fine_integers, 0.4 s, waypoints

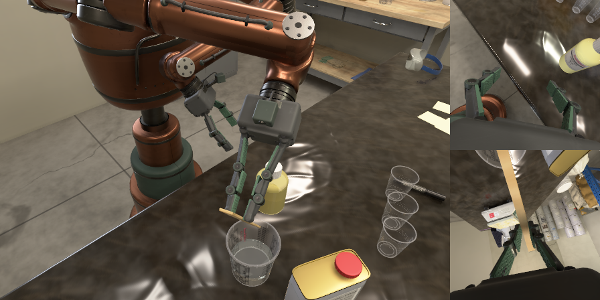R 798 -255 296, 36 -76 -54, 91 40 3, 19. L 466 25 101, 44 37 -81, 64 -77 0, 116. Camera 1006 -470 673, -57 49 -66, 66 75 -1
79766,-25489,29560,12259,18440,-6248,1874,46550,2544,10115,-26384,-9617,-8451,11599

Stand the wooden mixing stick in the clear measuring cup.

79730,-24878,20557,12246,18444,-6186,14,46534,2541,10127,-26385,-9619,-8454,11600
